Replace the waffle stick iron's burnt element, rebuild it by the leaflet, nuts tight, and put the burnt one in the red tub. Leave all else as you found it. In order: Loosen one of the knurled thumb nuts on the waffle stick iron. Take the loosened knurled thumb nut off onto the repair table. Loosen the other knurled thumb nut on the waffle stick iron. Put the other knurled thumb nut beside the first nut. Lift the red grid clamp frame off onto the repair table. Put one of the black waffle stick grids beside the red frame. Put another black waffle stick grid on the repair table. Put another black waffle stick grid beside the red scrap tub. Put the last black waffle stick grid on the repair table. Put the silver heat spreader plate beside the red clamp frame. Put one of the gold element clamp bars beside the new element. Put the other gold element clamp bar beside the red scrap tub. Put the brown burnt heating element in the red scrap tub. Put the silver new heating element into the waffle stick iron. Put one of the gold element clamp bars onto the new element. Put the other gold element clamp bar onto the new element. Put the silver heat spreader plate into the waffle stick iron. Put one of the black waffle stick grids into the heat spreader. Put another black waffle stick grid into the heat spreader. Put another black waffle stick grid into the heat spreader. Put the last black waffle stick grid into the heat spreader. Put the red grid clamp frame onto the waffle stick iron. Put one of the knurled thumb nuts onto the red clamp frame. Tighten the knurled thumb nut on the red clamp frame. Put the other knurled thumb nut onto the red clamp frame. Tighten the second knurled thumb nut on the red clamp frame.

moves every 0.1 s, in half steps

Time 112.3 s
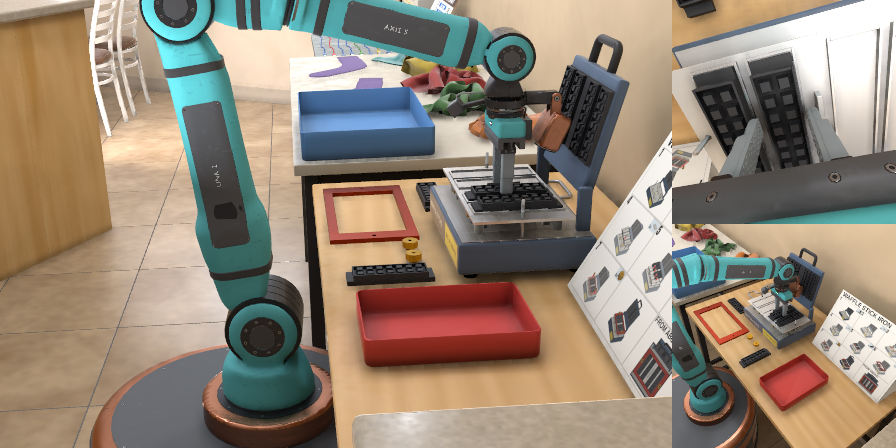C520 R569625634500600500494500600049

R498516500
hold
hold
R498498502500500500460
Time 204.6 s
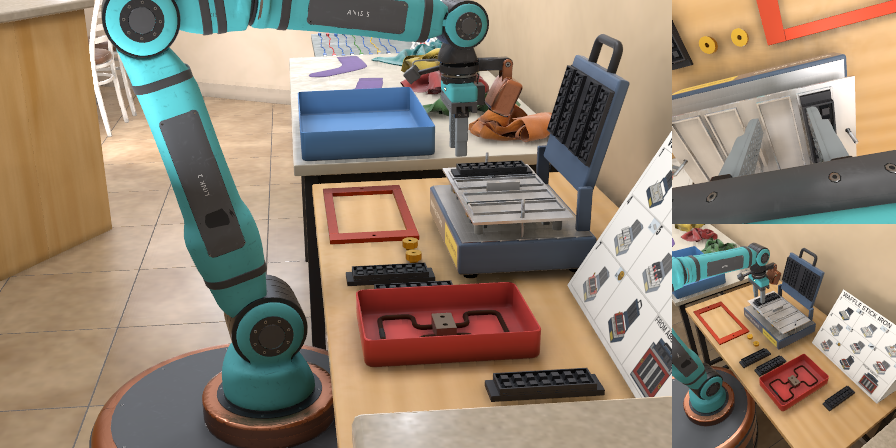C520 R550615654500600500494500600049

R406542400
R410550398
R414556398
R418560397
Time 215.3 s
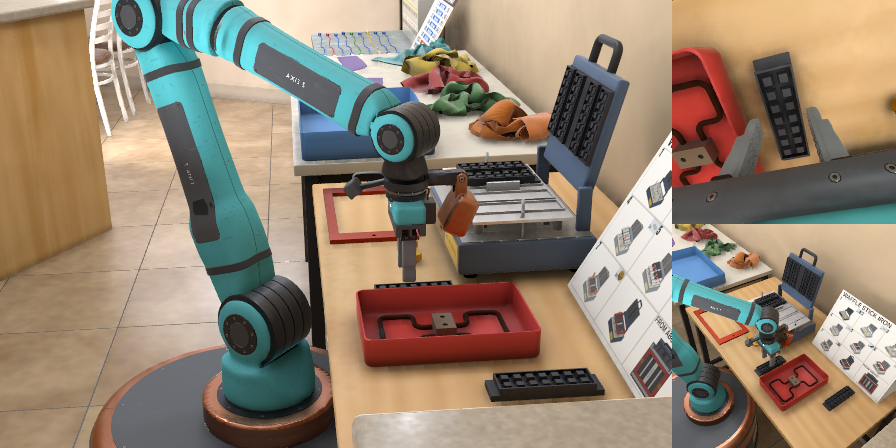C520 R523645588500600500494500600049

hold
hold
R500514500
R500528500
R500538502
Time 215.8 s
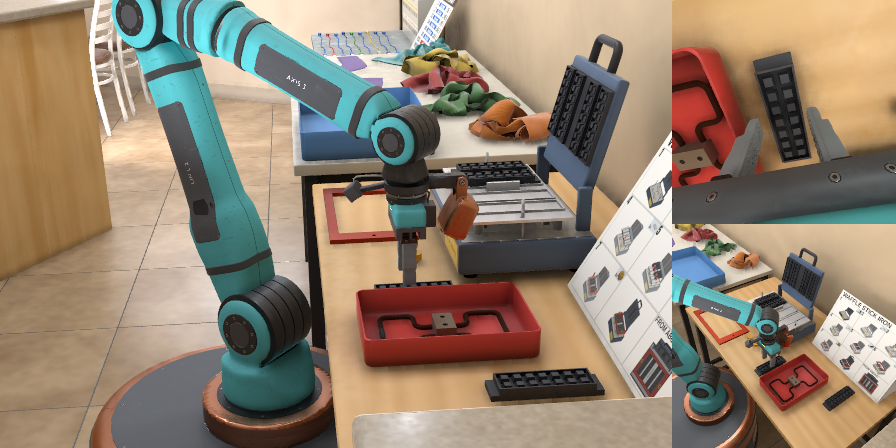C520 R523647587500600500494500600049

R500538502
R500532500
R498528500
hold
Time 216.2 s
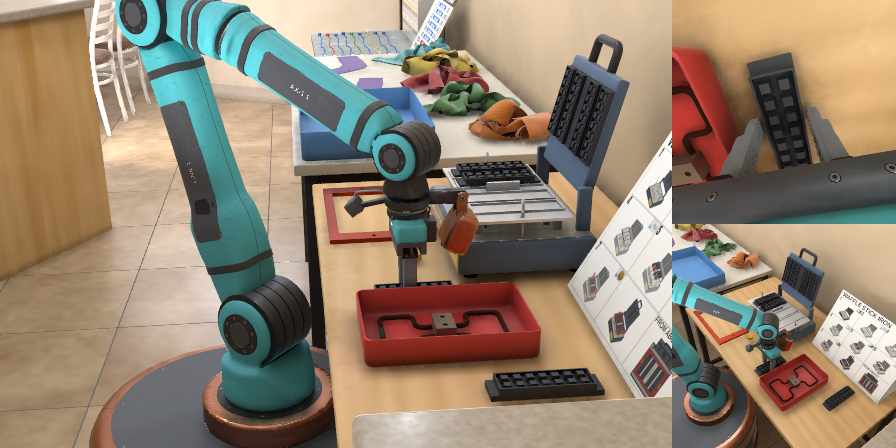C520 R523653588500600500494500600049

hold
hold
R498498500500500500460
R498498500500500500460
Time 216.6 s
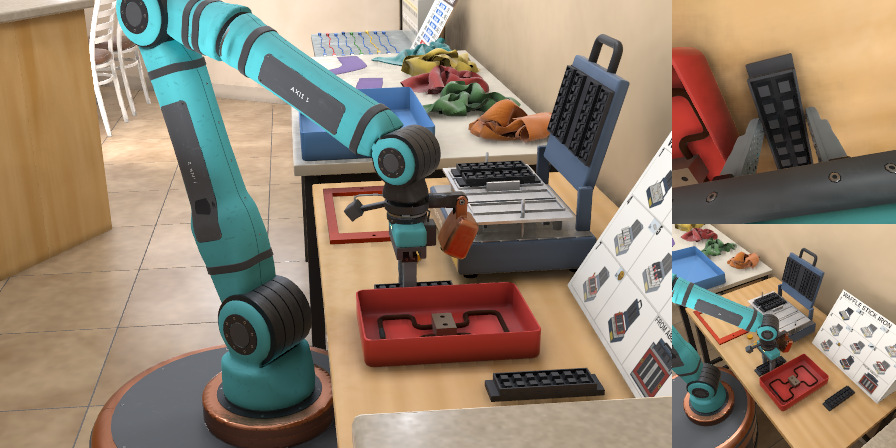C520 R523654588500600500494500600041

R500500500500500500460
R500500500500500500490
R500500502500500500490
R500500502500500500490
hold
hold
R498498500
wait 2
R498478500
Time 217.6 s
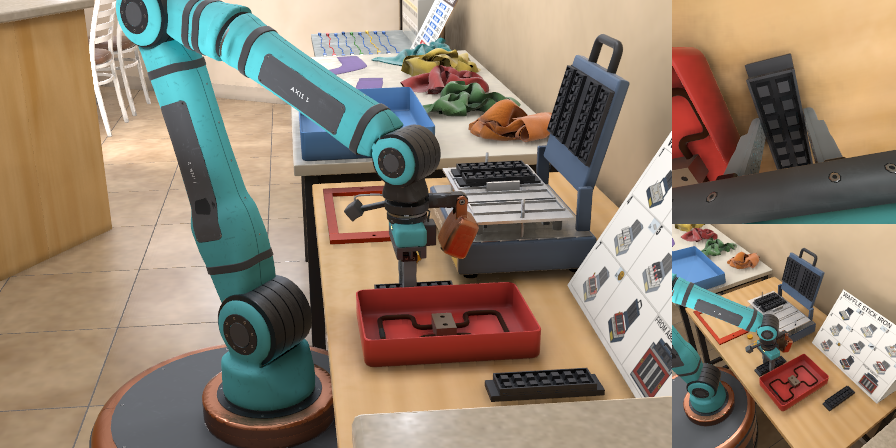C520 R523654588500600500494500600042

R500452502
R502416506
R505386514
R512372527
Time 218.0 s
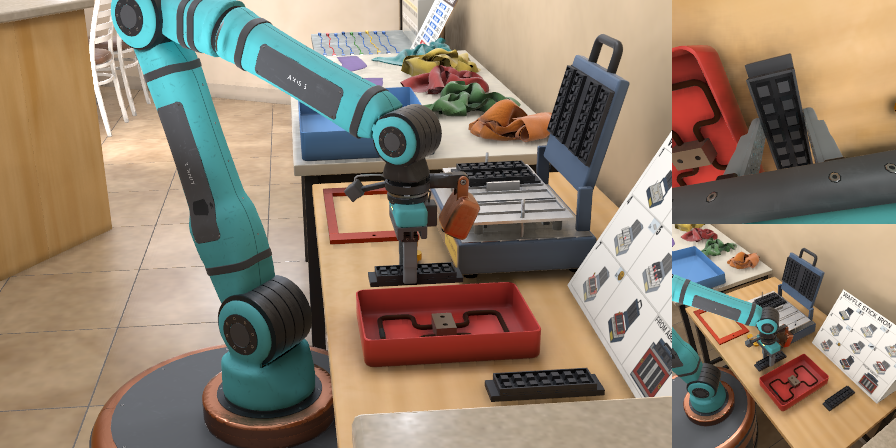C520 R524643588500600500494500600042

R521370541
R538384560
R553402577
R571428590
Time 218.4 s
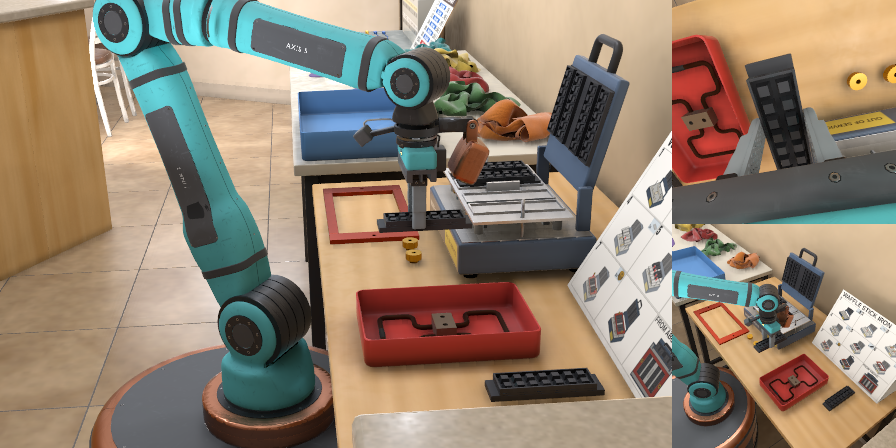C520 R529624597500600499494501600042

R582450599
R592472602
R598486600502500498500
R602500599
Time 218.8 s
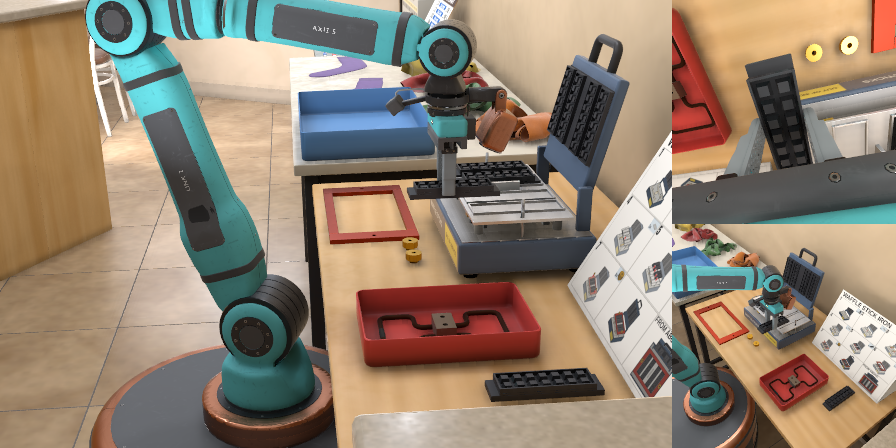C520 R543617613499600499494501600042

R606510595
R607518591
R603524583
R584526565
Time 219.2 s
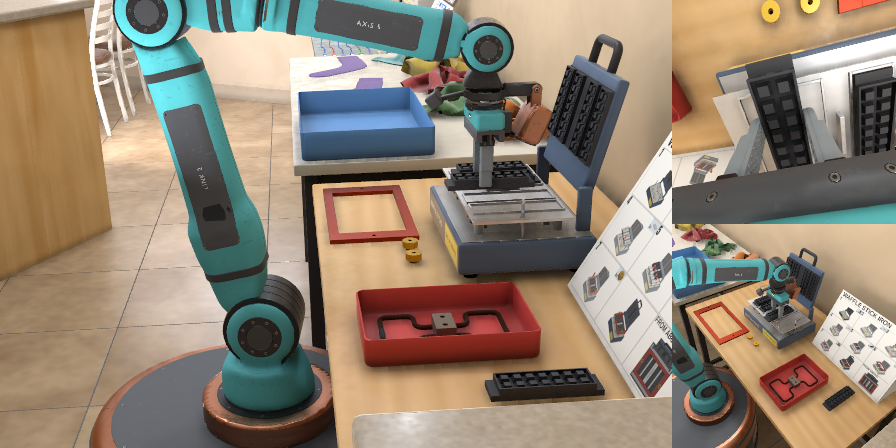C520 R561620628500600499494501600042

R559526546
R532518526
R513510511
hold
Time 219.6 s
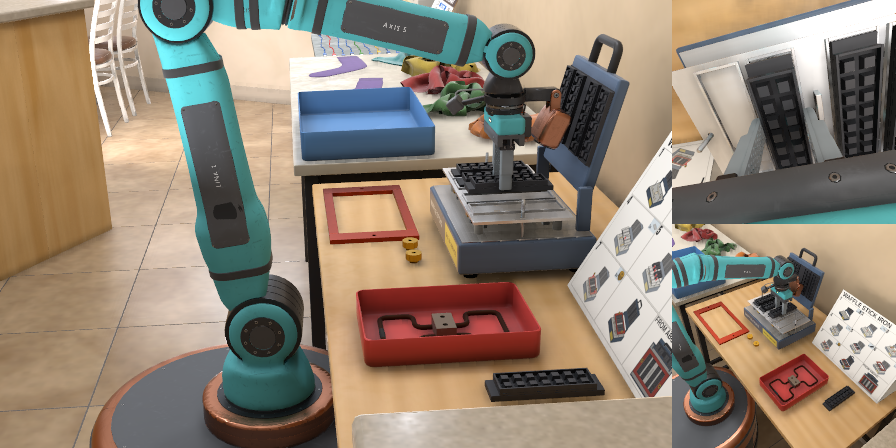C520 R569624634500600500494500600042

hold
hold
R498504500
R498514500
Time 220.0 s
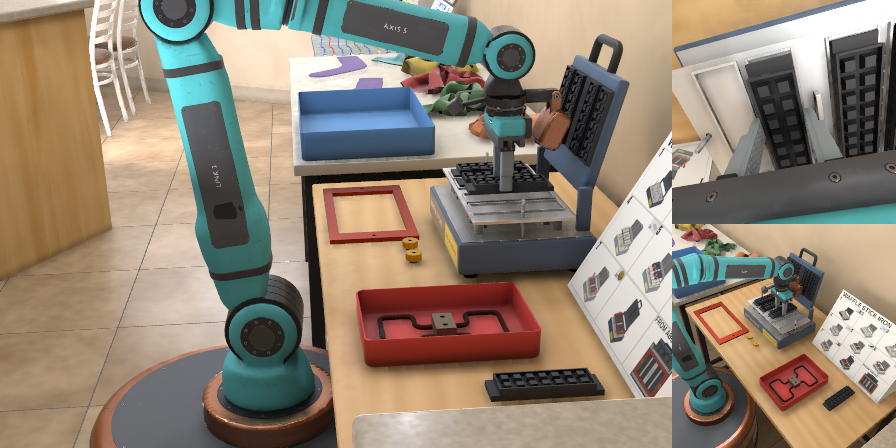C520 R569624634500600500494500600042

R496520500
R498520500
R496512500
R498506500
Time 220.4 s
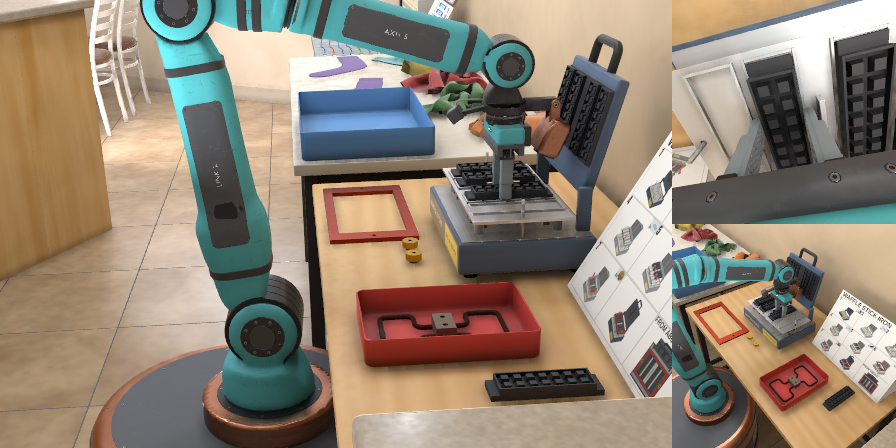C520 R568628633500600500494500600042

hold
hold
R498500500500500500510
R498500500500500500507
hold
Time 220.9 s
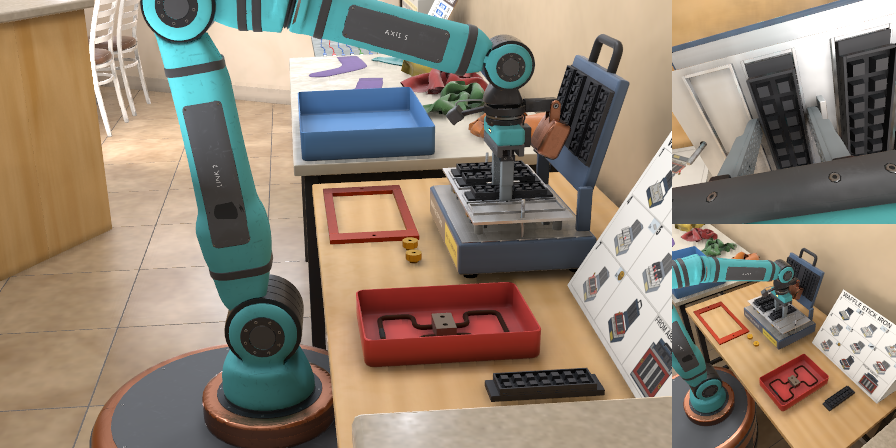C520 R568628633500600500494500600049

hold
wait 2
R498482500
R498466498
R499436490
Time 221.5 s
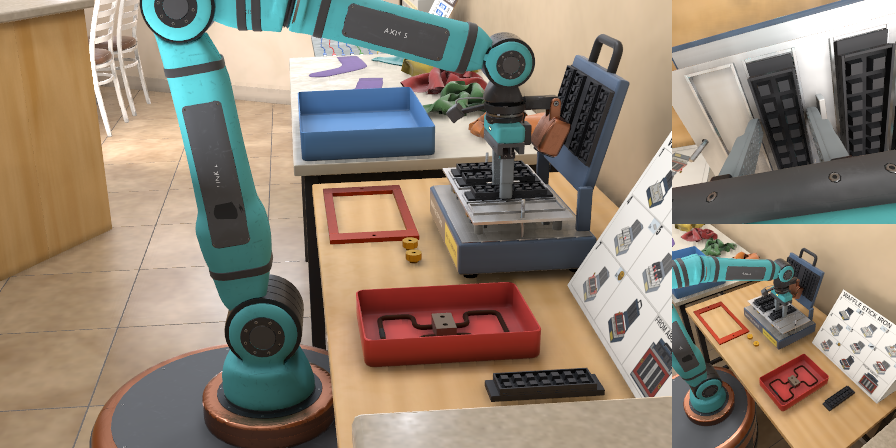C520 R569626633500600500494500600049

R496416474
R494414439
R492428403
R490458375
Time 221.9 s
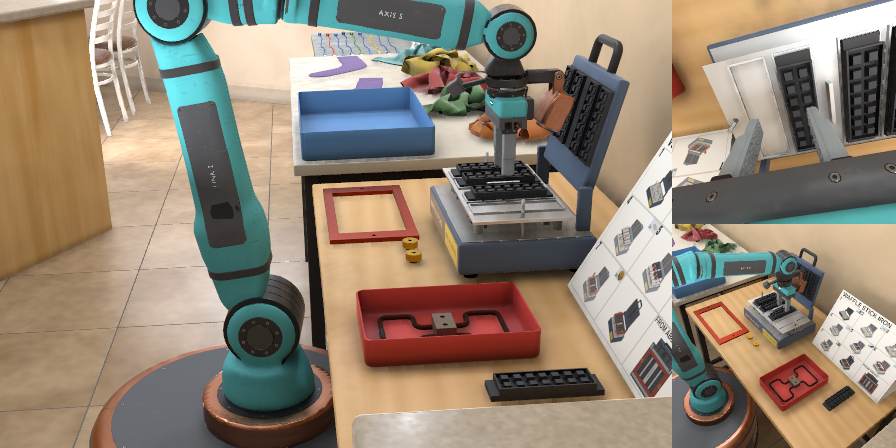C520 R568613625500600500494500600049

R489482361
R489502355
R489516355
R489524355
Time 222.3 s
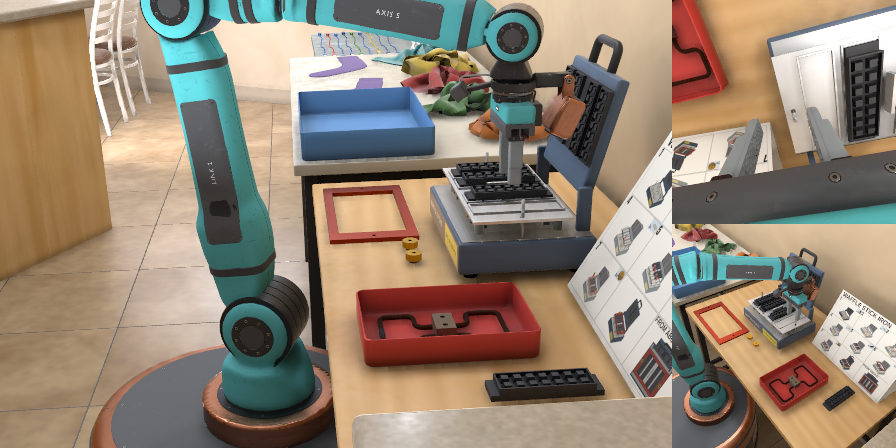C520 R567612602500600501494499600049

R489530355
R487536357
R489540357
R489542359
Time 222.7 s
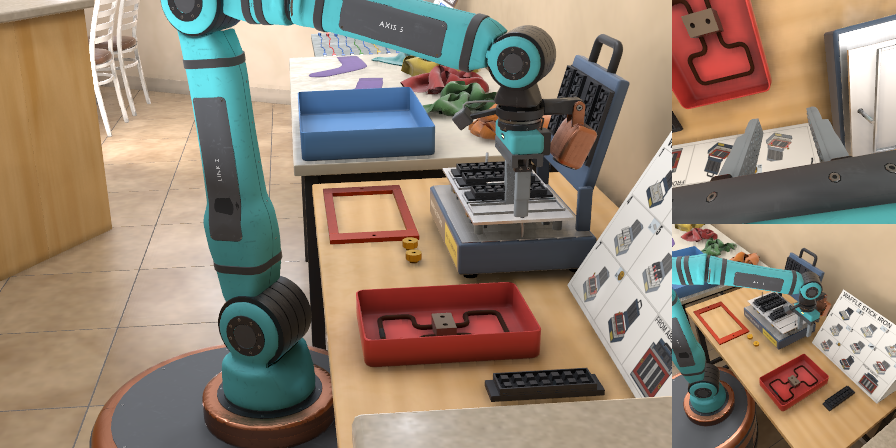C520 R565616582500600501494499600049

R489544359
R489548359
R489550361
R489552361
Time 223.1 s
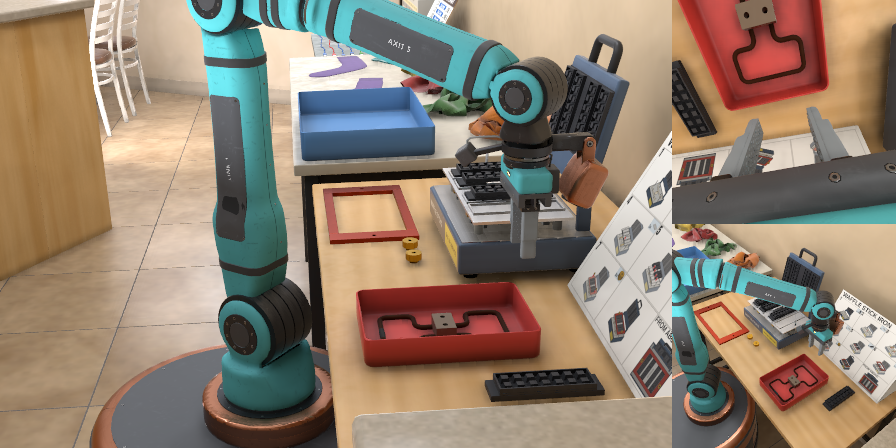C520 R564625556500600501494499600049

R488554363
R488556363
R488558365
R490560367
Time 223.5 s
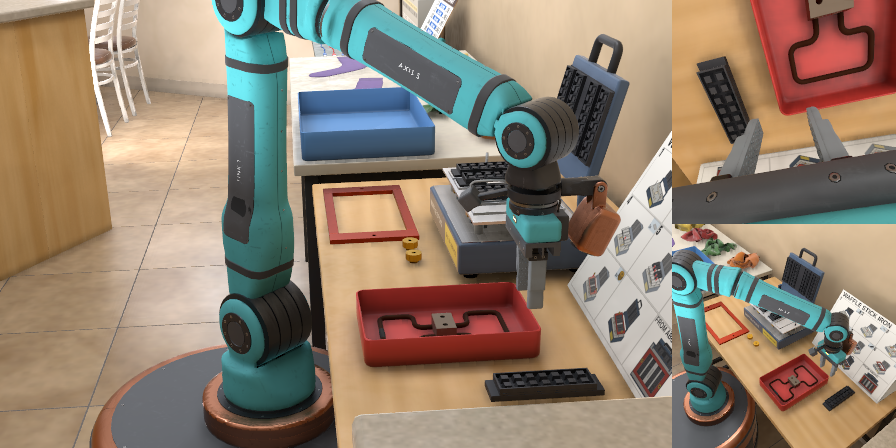C520 R562634533500600501494499600049

R490560375
R492554399
R494546430
R496528462
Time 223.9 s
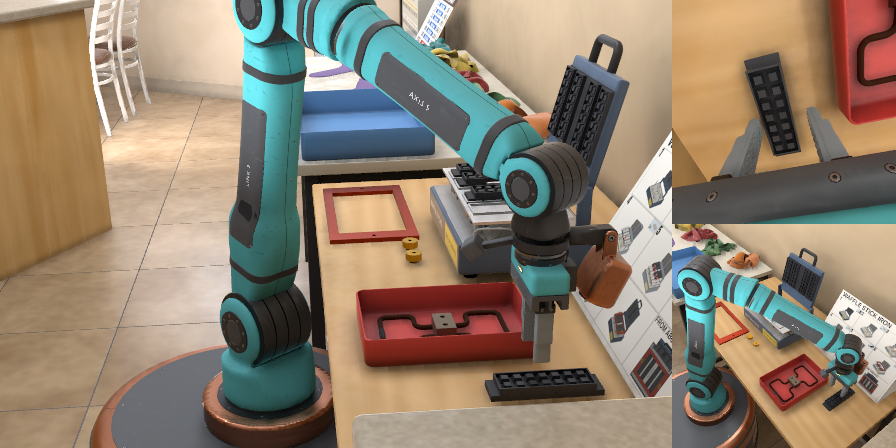C520 R561643515500600501494499600049

hold
hold
hold
hold
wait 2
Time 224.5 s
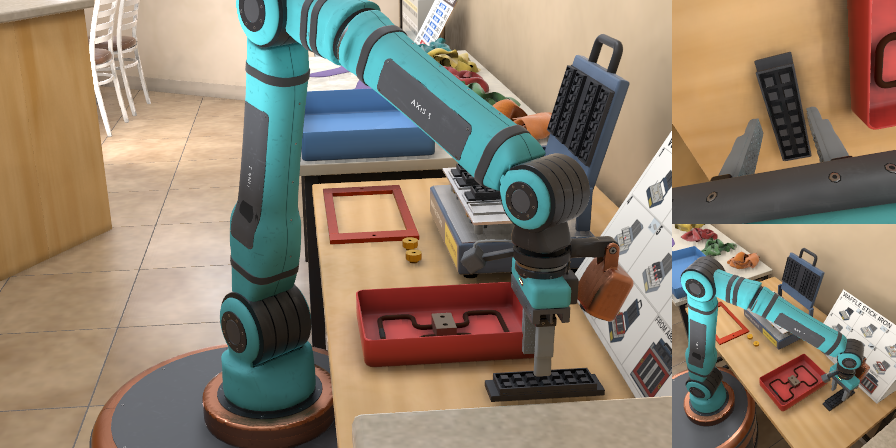C520 R560645513500600500494500600049

R502496504
hold
hold
hold
hold
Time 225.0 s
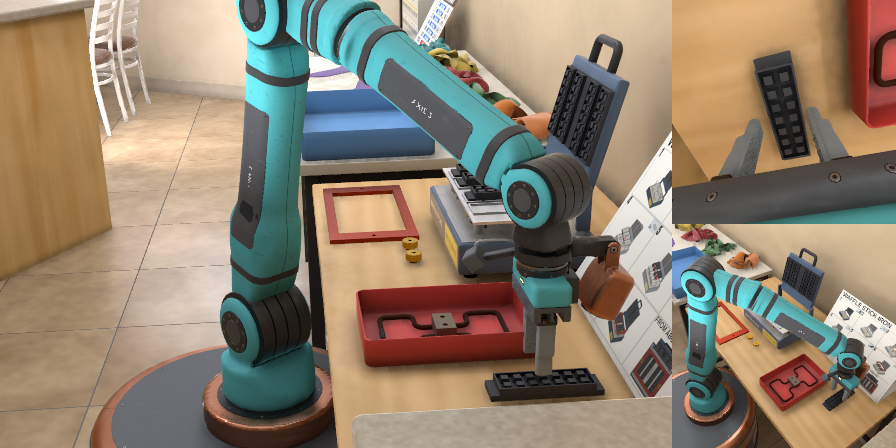C520 R561645513500600500494500600049

R498512504
R498526504
R498538504
R500538502
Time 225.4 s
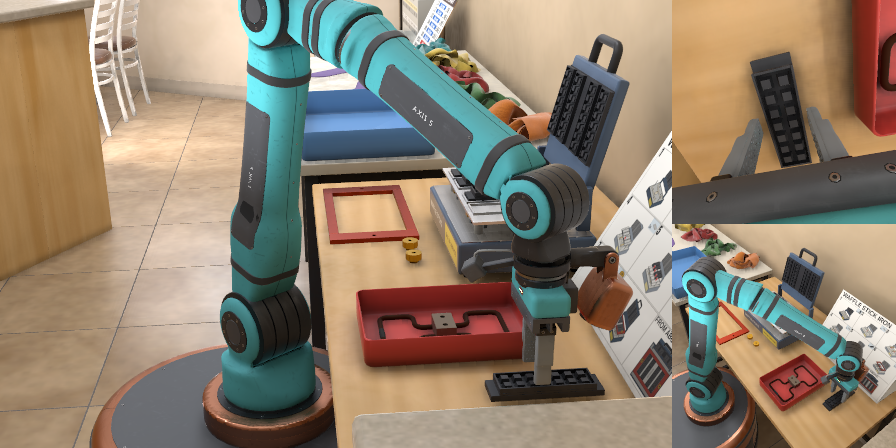C520 R561649514500600500494500600049

R500534502
R500526502
R498514502
hold
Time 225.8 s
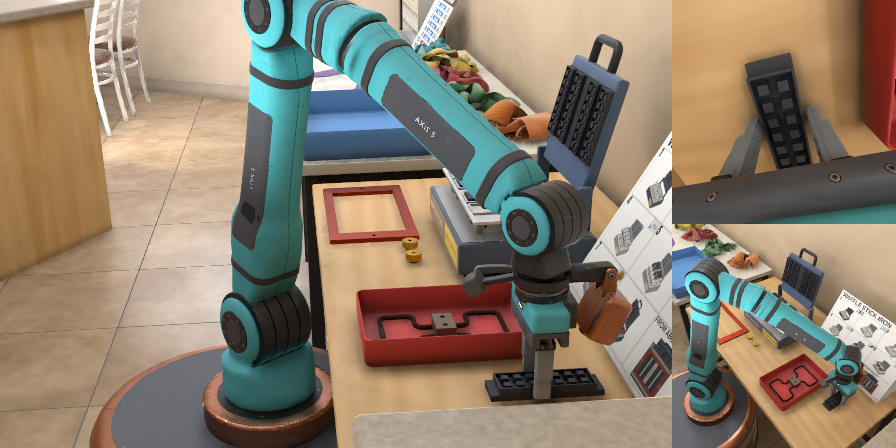C520 R561654514500600500494500600049

hold
R500498502500500500460
R500498502500500500460
R500498502500500500460
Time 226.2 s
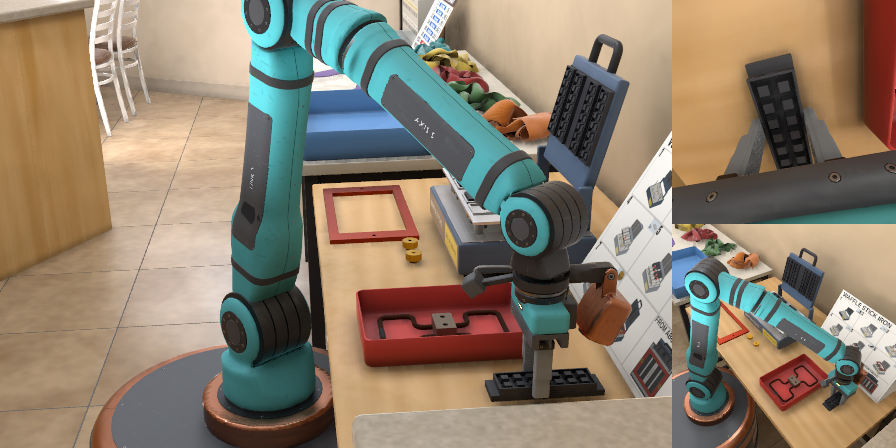C520 R561654513500600500494500600042

R500498502500500500490
R500498502500500500490
R500498502500500500490
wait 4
R497478510
R497456524
R497430552
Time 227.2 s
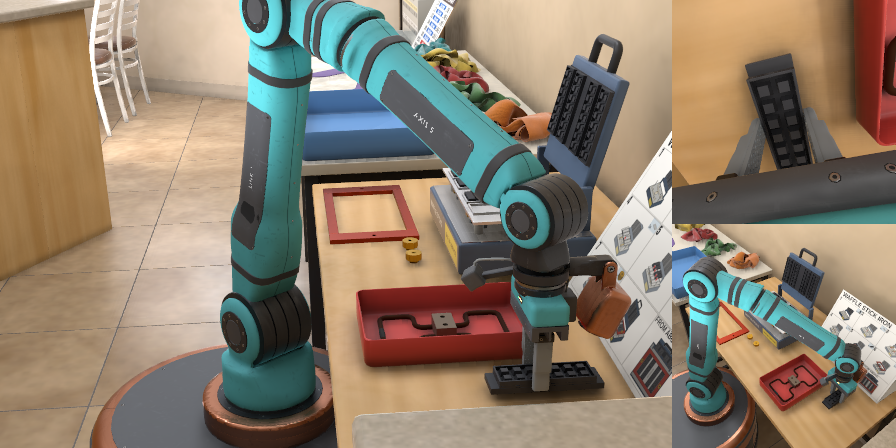C520 R561651515500600500494500600042

R495414582
R495410604
R495412618
R494418624
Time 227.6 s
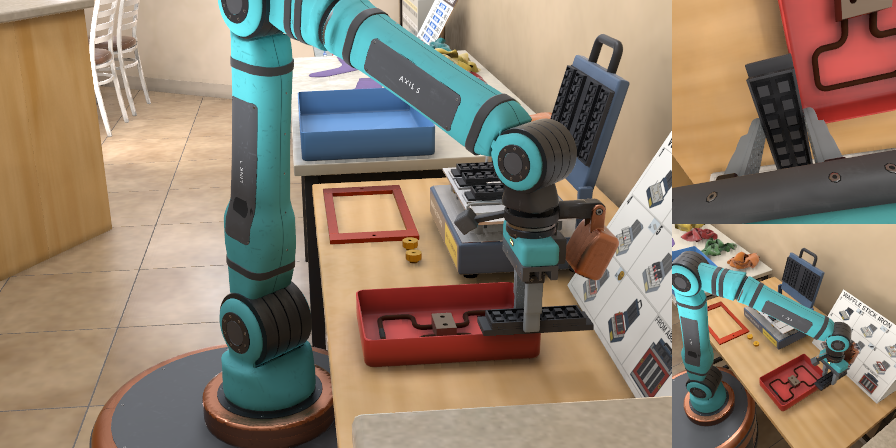C520 R560637532500600500494500600042

R496424628
R498426630
R498430630
R500432632
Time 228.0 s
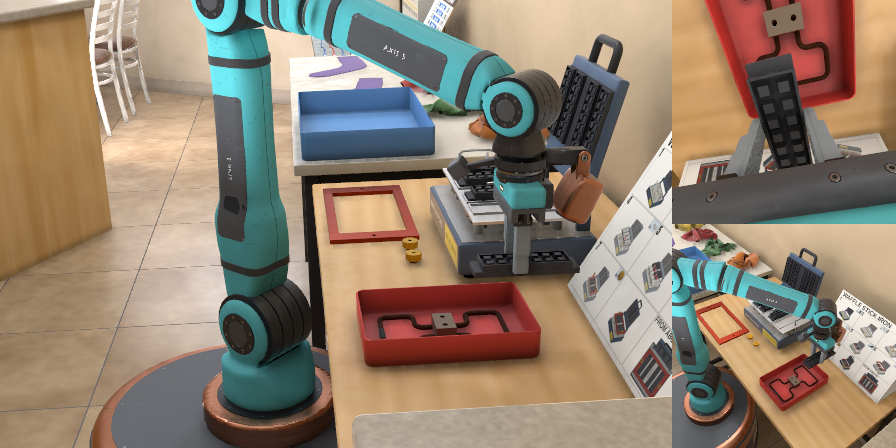C520 R560625553500600499494501600042

R502436634
R504438636
R505442637
R507448639
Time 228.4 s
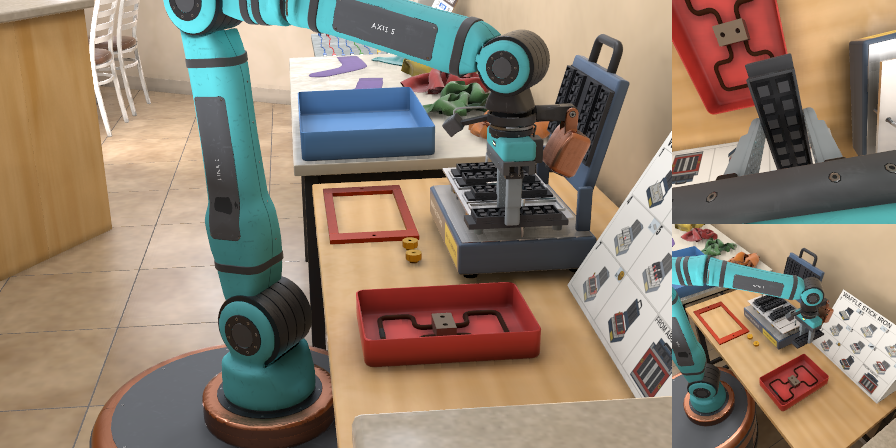C520 R560615575500600499494501600042

R509452639
R513460641
R517468641
R523484642
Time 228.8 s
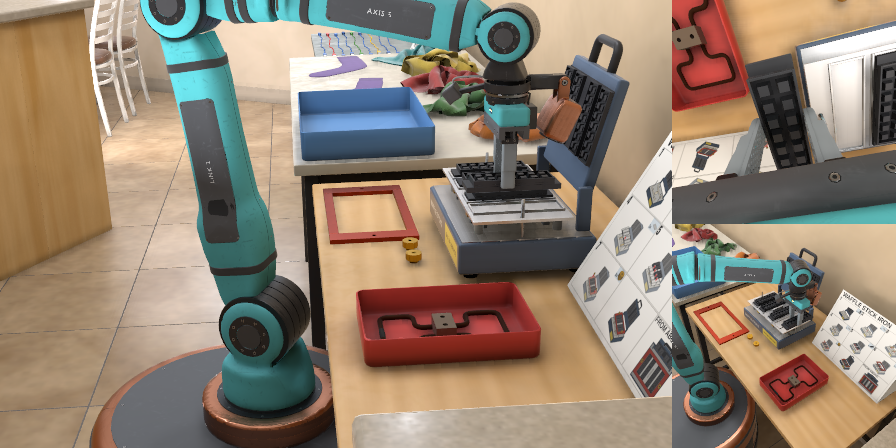C520 R563609598500600499494501600042

R529504638
R533538620
R534568596
R524578560
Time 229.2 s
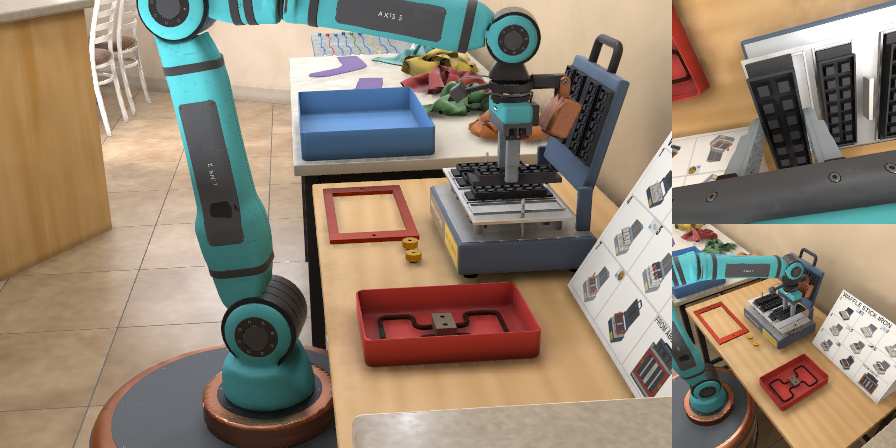C520 R568616617499600499494501600042

R516570531
R505542512
R502520504
hold
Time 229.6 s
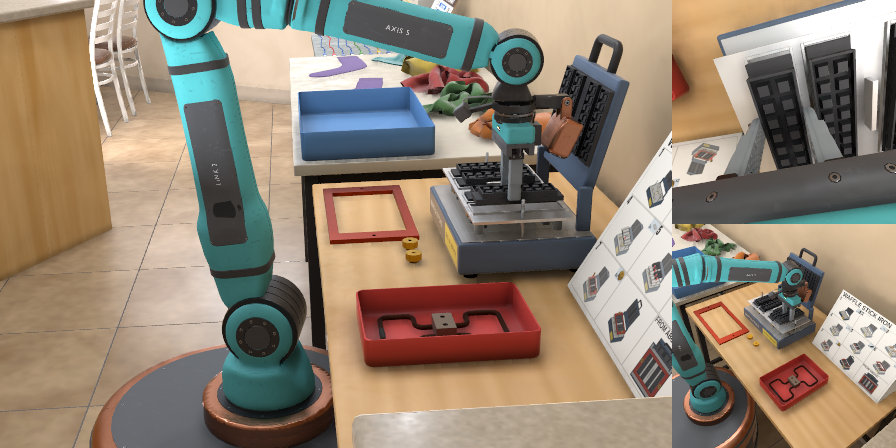C520 R570623619500600500494500600042

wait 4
R498496500
R496496498
hold
hold
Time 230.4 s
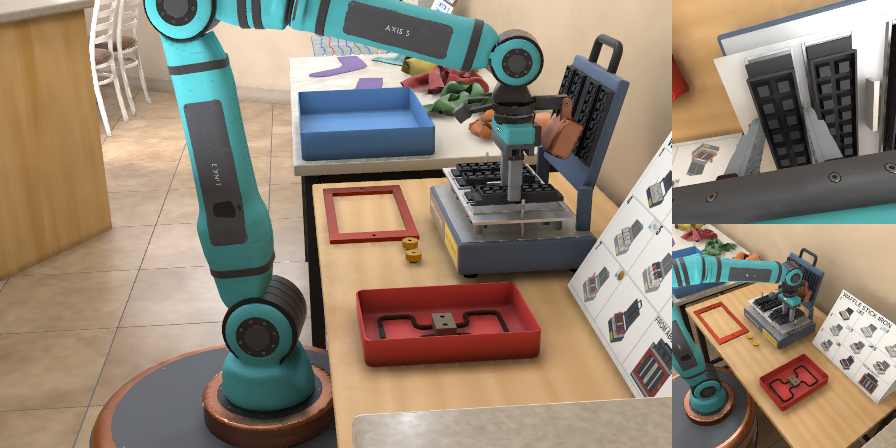C520 R570624619500600500494500600042

hold
R498506500
R498514500
R498520500
R498520500500500498500
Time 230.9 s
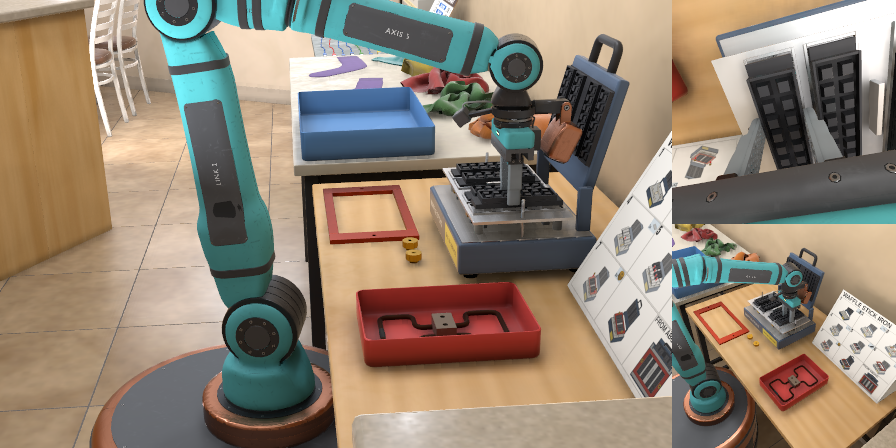C520 R569626619500600500494500600042

hold
R498506500
hold
hold
R498500500500500500510
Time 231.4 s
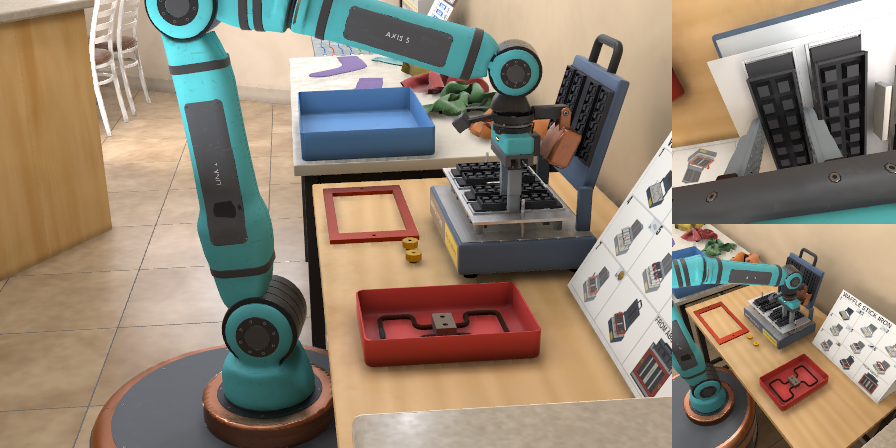C520 R569628619500600500494500600042

R498500502500500500507
hold
hold
R498498500
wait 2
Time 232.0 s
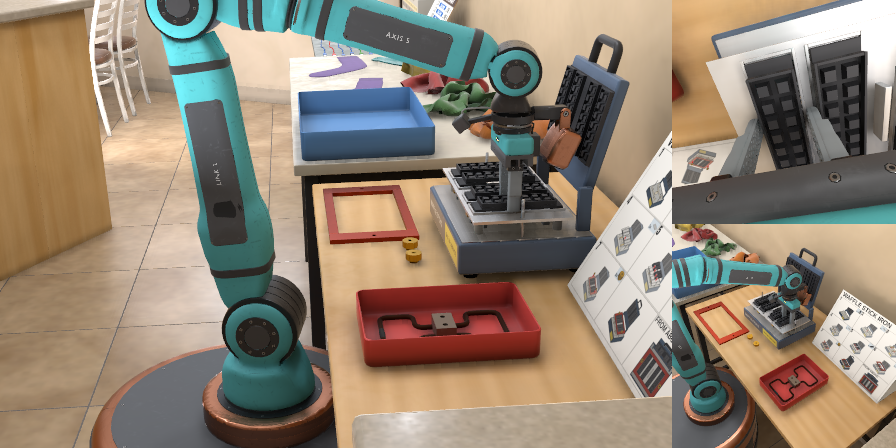C520 R569628619500600500494500600049

R498484500
R498468500500498500500
R494442502500488500500
R488426505500476500487
